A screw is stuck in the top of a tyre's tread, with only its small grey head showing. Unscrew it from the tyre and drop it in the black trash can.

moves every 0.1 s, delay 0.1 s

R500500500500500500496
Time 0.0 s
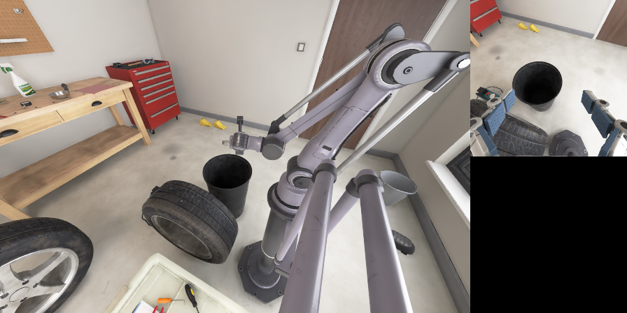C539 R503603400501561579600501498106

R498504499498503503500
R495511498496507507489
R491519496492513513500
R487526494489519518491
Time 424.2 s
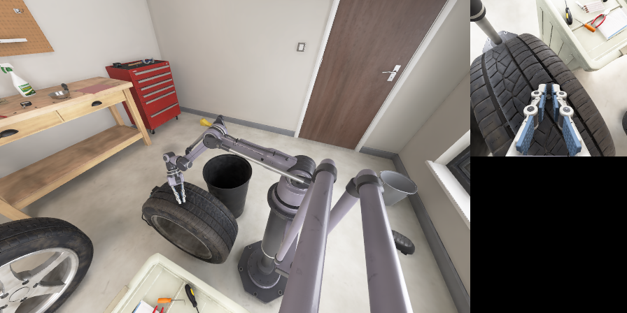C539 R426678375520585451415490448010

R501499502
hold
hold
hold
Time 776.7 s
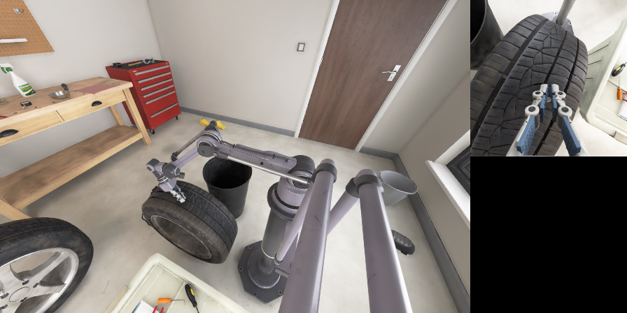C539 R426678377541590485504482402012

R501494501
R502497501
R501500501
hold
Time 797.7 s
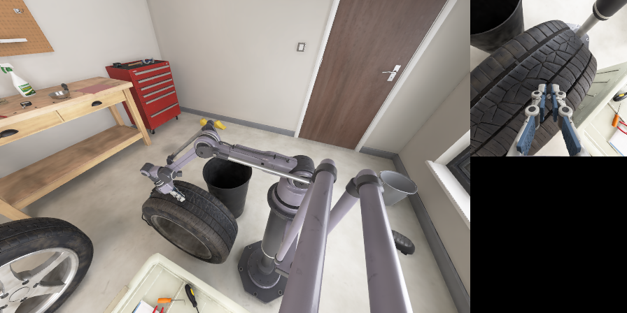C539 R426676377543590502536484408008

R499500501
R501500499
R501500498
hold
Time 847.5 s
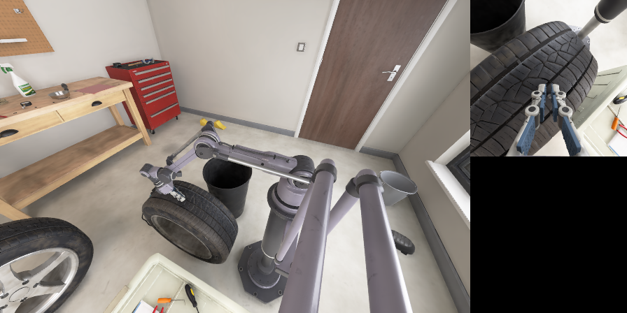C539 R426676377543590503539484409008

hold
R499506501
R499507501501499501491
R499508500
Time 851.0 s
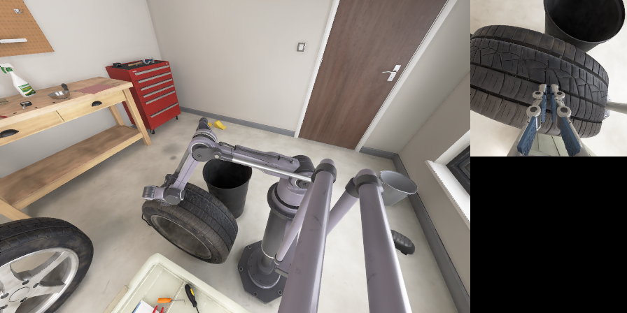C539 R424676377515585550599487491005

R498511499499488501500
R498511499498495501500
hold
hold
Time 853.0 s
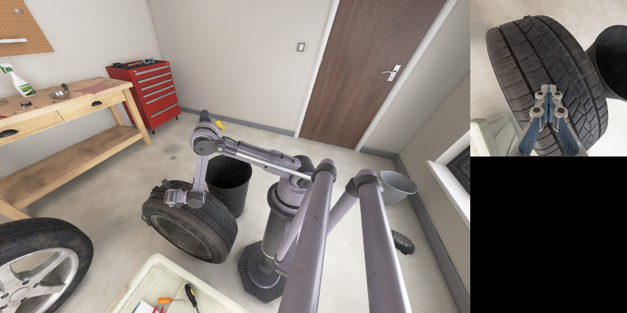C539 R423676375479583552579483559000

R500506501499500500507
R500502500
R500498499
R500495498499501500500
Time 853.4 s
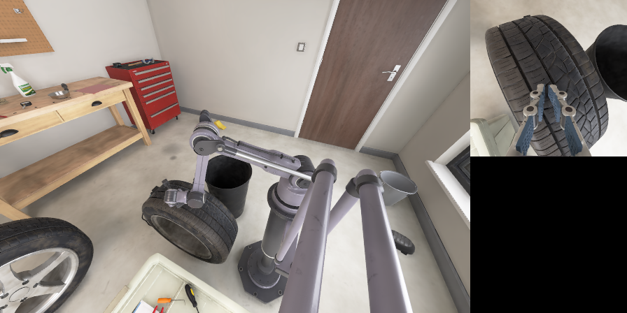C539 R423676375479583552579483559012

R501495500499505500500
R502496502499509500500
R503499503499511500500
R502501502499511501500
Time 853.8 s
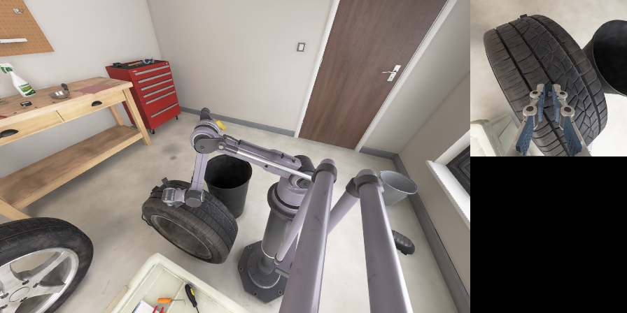C539 R424674375483584552583484554013

R501502501
R500503501500502500500
hold
hold
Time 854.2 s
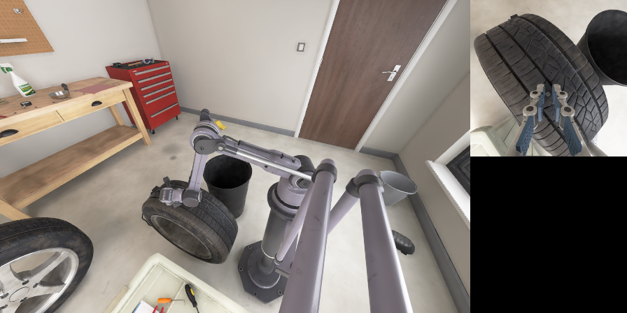C539 R424675375487584553588485545013

hold
R499499499
R499498499500501500500
R500497499499506500500
R500496500498512501500
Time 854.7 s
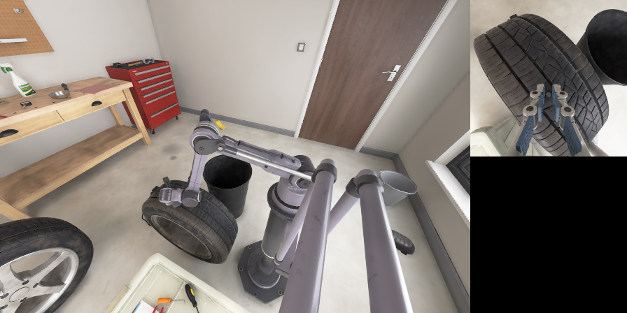C539 R424675375488584553588485545013

R500497501498520501500
R500499502498527501500
R499500502497531501500
R500500502497533501500
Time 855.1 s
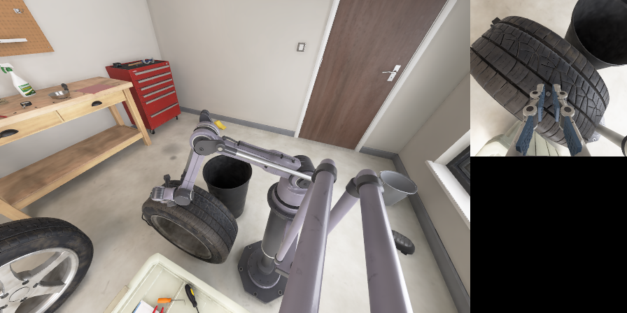C539 R424674375502585552598487517013

R500501502497534501500
R500501502497534501500
R501500502497534502500
R501500502497534502500
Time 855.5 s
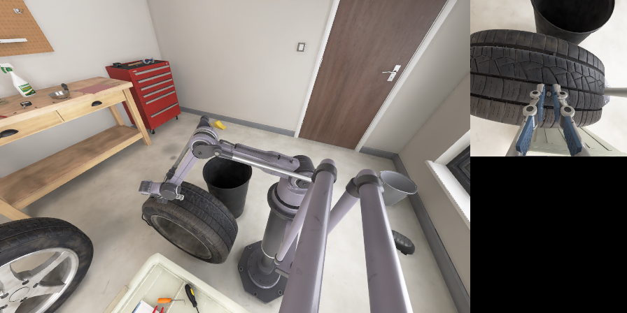C539 R424674376523588543596488474013

R501501501497534501500
R502501501497534501500
R502500501497534502500
R502500501497534502500
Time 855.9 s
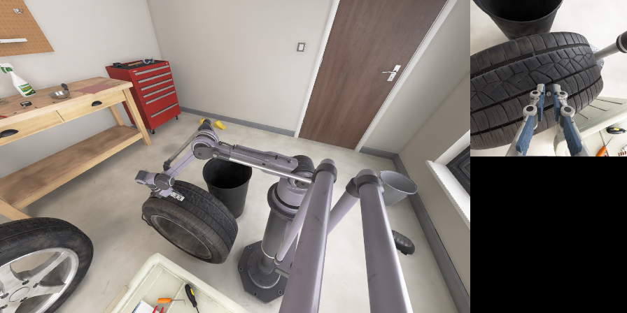C539 R424674377539589522570487430013

R502501501496534501500
R502501501496534501500
R502500500497534502500
R502500499497534502500
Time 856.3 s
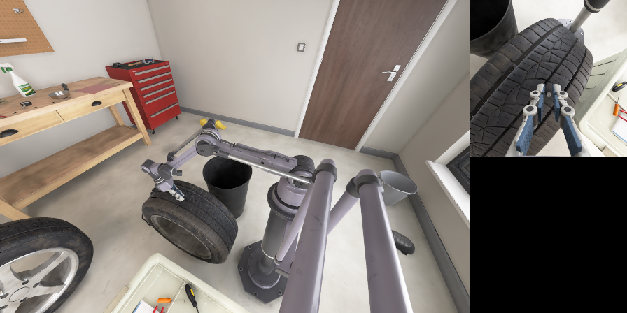C539 R425674377541591493519483403013

R502500499497534501500
R502500500496534501500
R502501499496534502500
R502500499497534502500
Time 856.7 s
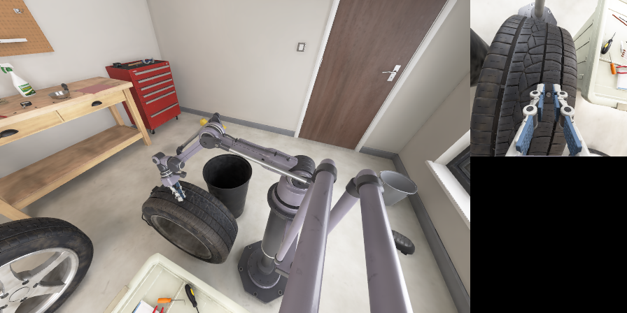C539 R426674377532591472475480405013

R501500498497534501500
R501500498496533501500
R501500499497530501500
R501500499497527501500
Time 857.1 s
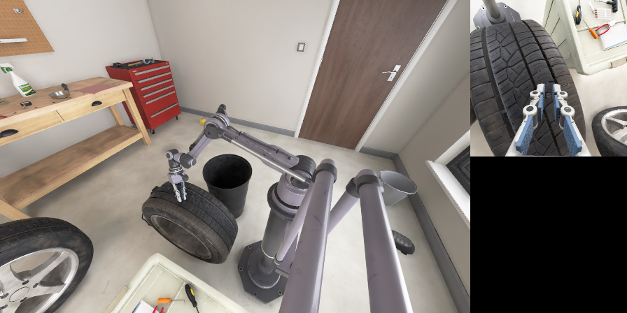C539 R427674376511589456432474431013

R501501498498520501500
R500502499499513501500
R500502500499506500500
R500502500
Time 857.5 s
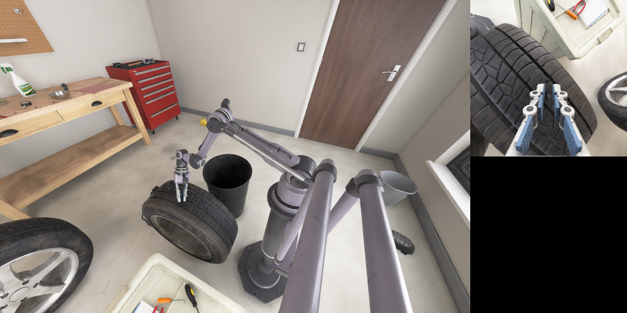C539 R427675376491588453412471462013

R500502500500500500500
hold
hold
hold
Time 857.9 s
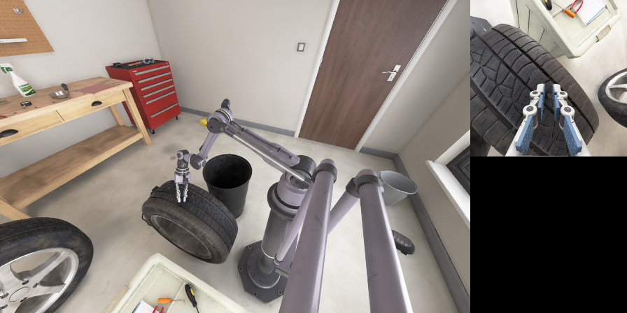C539 R427675376491587452411471464013

R499500501500500500496
R498500501
hold
R501501498
hold
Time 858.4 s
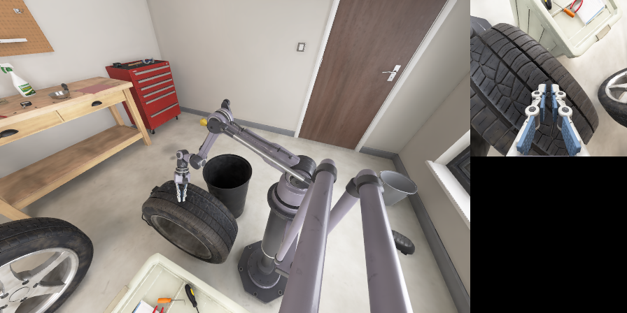C539 R426675376491587452411471464008

hold
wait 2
R500501500
R499502500
R499502501
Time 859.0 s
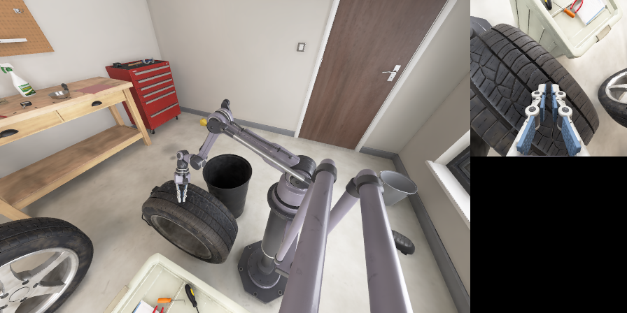C539 R427676375491587452411471464008

R500502501
R501503502
R501504502
R500505502
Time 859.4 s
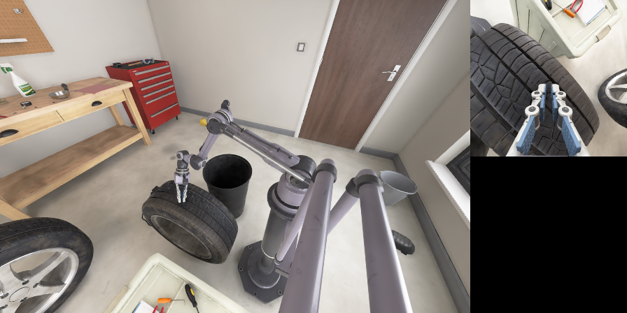C539 R427676375491587452412471464008

R500505502
hold
hold
R500506502
R500506502501500499491
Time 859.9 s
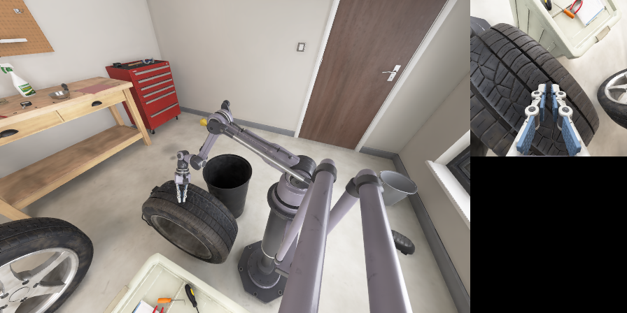C539 R427676375491587451412470464009

R500508502
R500510502
hold
hold
hold
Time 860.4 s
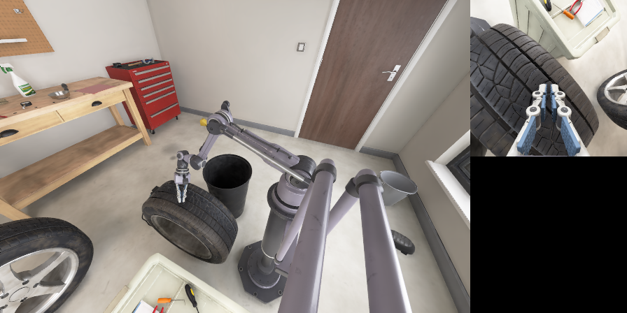C539 R426676375491586451412470464006

R500511502503493499500
R500511502504485498500
R500511502504482498500
R500511502504481498500
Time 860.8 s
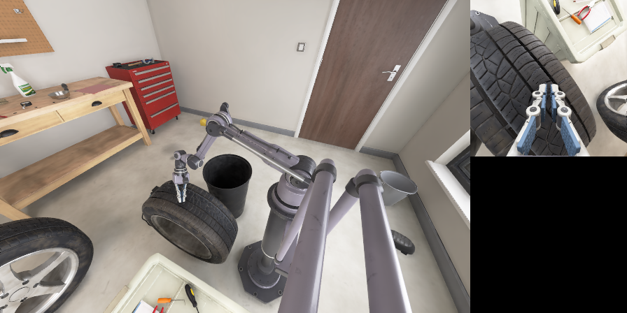C539 R426676376499587451418471451006

R500511502504481498500
R499511503504483499500
R500511502504489499500
hold
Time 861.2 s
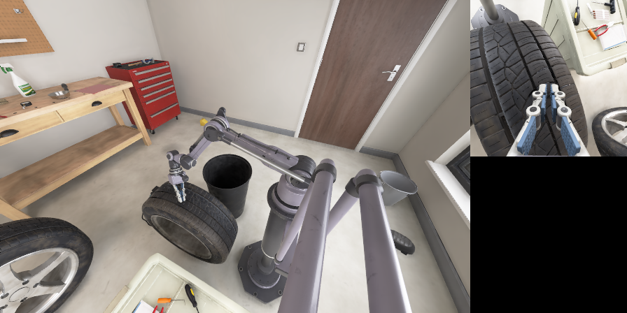C539 R426676376512588455433473431006

hold
R500511502503492500500
R500511503504485499500
R500511503504482499500
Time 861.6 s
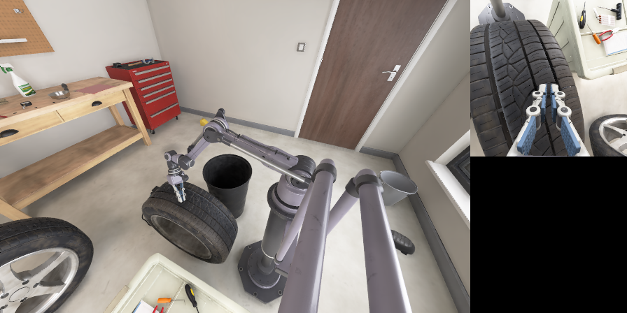C539 R426676376515589456437474426006

R500511503504481499500
R500511503504481499500
R500511503504481500500
R499511503504482500500
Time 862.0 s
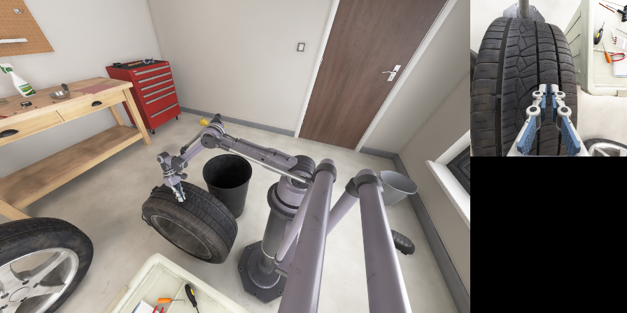C539 R426676377527589464460477411006

R499511503504483500500
R499511503504489500500
hold
R500511503502499501500
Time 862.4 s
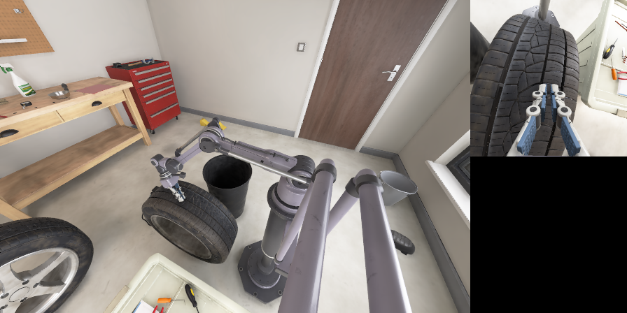C539 R426676377535590473481479404006

hold
hold
R500511503503492501500
R499511503504484500500
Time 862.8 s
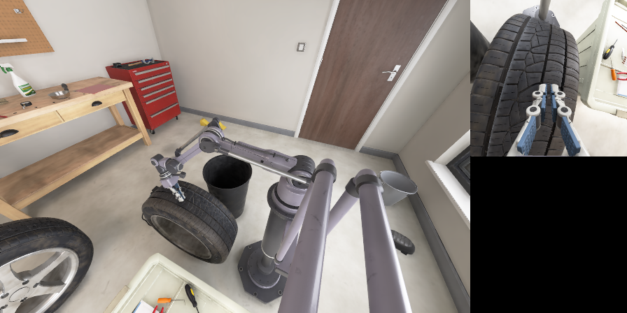C539 R426676377535590474483478404006

R499511503505482500500
R499511503504482501500
R499511503504481501500
R499511503504482500500
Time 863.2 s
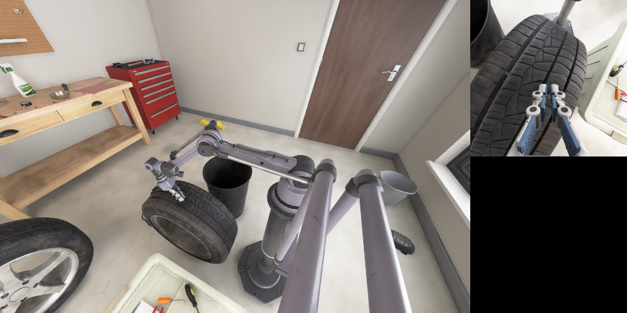C539 R425676377541590487509481402006

R499511503503489501500
R499511503502496501500
hold
hold
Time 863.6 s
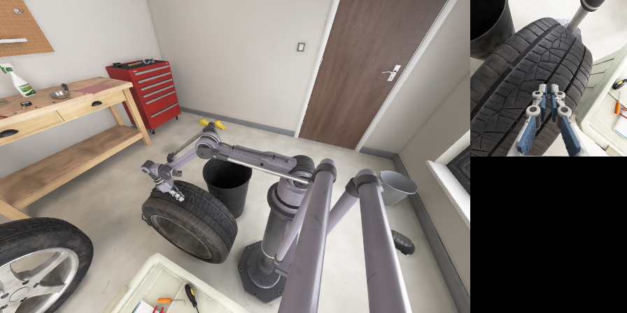C539 R425676377544590494522483404006

R500511502502492502500
R499511501503484501500
R498511501503481501500
R498511501503481501500
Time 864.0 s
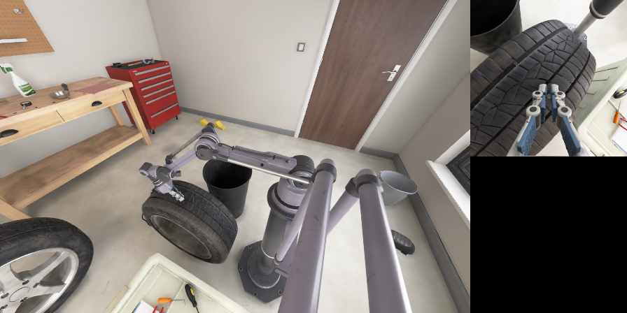C539 R424676377544590502536484408006

R498511501503481501500
R499511501502482501500
R499511501501488501500
hold
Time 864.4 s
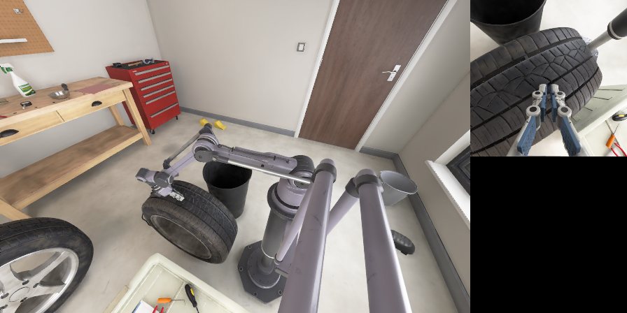C539 R424676377543589515558486420006

hold
R499511501501491502500
R498511501502484502500
R498511500502481501500
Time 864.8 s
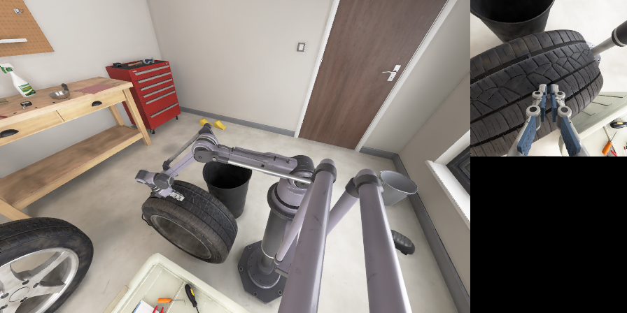C539 R424676377541589520566486426006

R498510500502481501500
R498510500502481501500
R498510500501482501500
R499510501500488501500
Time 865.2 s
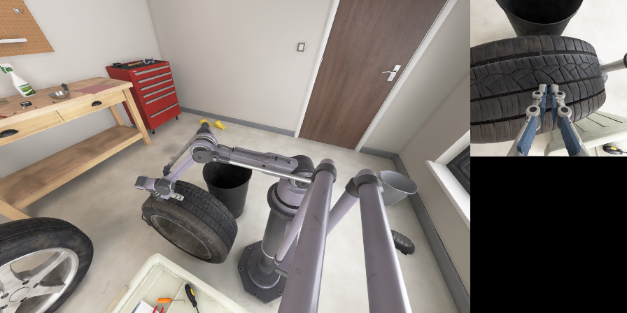C539 R423676377535587533583487446006

hold
hold
R499510500500491501500
R498510499501483501500
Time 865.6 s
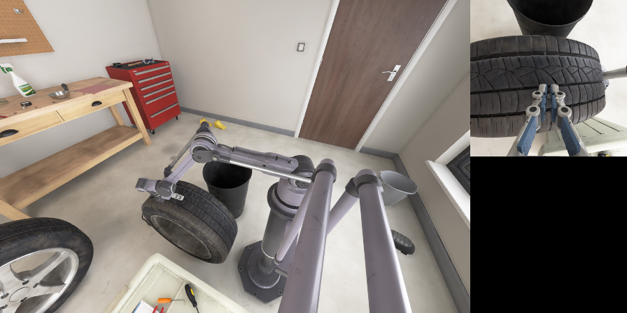C539 R423676377533587536587487452006

R498510499501481501500
R498510499501481501500
R498510499501480501500
R498510499500481501500
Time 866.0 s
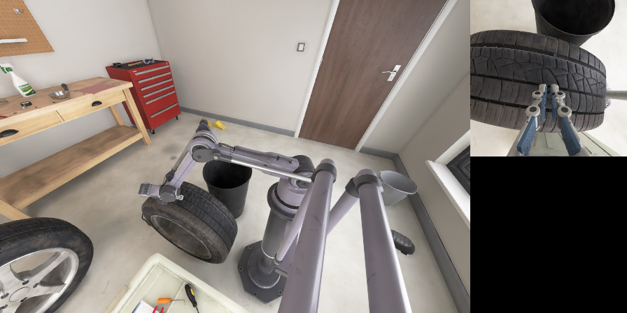C539 R423676377522586547597488478006

R498510500499488501500
hold
R499510500499499501500
hold
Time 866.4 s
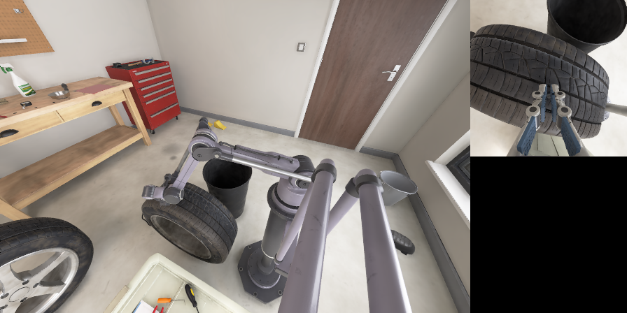C539 R423676377516585550599487491006

R499510500499498501500
R498510499499491501500
R498511498500484501500
R498511498500481500500
